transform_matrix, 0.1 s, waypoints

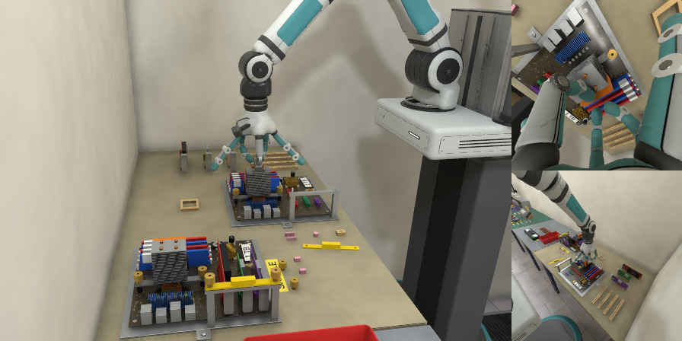R 556 49 906, -2 -1 -100, -3 -100 1, 21, tips 0 -18 132, 112 -36 130, 11 16 133, -11 15 133, -113 -36 130. Base. Camera 760 1122 1332, -17 -91 -38, -98 18 1
matrix: 0.999 -0.030 -0.023 0.556 -0.030 -0.999 -0.012 0.049 -0.022 0.013 -1.000 0.906; gripper: 0.021; thumb: 0.000 -0.018 0.132; index: 0.112 -0.036 0.130; middle: 0.011 0.016 0.133; ring: -0.011 0.015 0.133; little: -0.113 -0.036 0.130
base: 0.000 0.000 0.000

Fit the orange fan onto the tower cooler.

matrix: 0.999 -0.030 -0.018 0.556 -0.030 -0.999 -0.010 0.049 -0.017 0.011 -1.000 0.916; index: 0.113 -0.036 0.129; little: -0.112 -0.036 0.130
